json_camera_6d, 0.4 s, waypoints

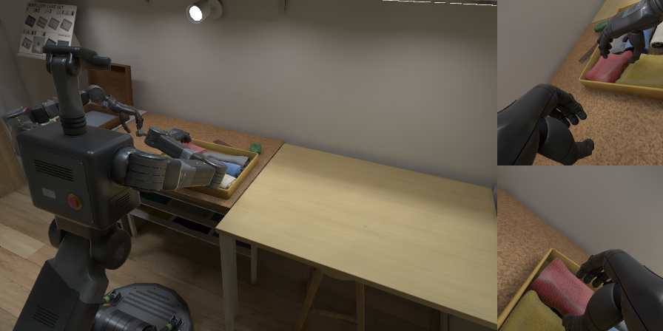R -321 -89 1580, 14 56 82, 36 -80 48, 56, tips 15 11 124, 21 82 125, 4 83 125, -13 83 121, -28 85 110. L -533 -170 1589, 11 84 52, -90 31 -31, 30, tips 15 -25 125, 21 -69 126, 4 -69 126, -12 -70 122, -27 -72 110. Base. Camera 1602, -1 -84 -54
{"right": {"position": [-0.321, -0.089, 1.580], "rotation": [-0.920, -0.229, 0.317, 0.364, -0.797, 0.482], "gripper": 0.056, "thumb": [0.015, 0.011, 0.124], "index": [0.021, 0.082, 0.125], "middle": [0.004, 0.083, 0.125], "ring": [-0.013, 0.083, 0.121], "little": [-0.028, 0.085, 0.110]}, "left": {"position": [-0.533, -0.170, 1.589], "rotation": [0.424, 0.437, -0.793, -0.899, 0.310, -0.309], "gripper": 0.030, "thumb": [0.015, -0.025, 0.125], "index": [0.021, -0.069, 0.126], "middle": [0.004, -0.069, 0.126], "ring": [-0.012, -0.070, 0.122], "little": [-0.027, -0.072, 0.110]}, "base": [0.000, 0.000, 0.000]}

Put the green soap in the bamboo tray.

{"right": {"position": [-0.320, -0.100, 1.575], "rotation": [-0.930, -0.213, 0.299, 0.344, -0.790, 0.508], "gripper": 0.062, "thumb": [0.015, 0.006, 0.124], "index": [0.021, 0.087, 0.125], "middle": [0.004, 0.088, 0.125], "ring": [-0.013, 0.088, 0.121], "little": [-0.028, 0.090, 0.109]}, "left": {"position": [-0.533, -0.170, 1.588], "rotation": [0.424, 0.437, -0.793, -0.899, 0.310, -0.309], "gripper": 0.030, "thumb": [0.015, -0.025, 0.125], "index": [0.021, -0.069, 0.126], "middle": [0.004, -0.069, 0.126], "ring": [-0.012, -0.070, 0.122], "little": [-0.027, -0.073, 0.109]}, "base": [0.000, 0.000, 0.000]}
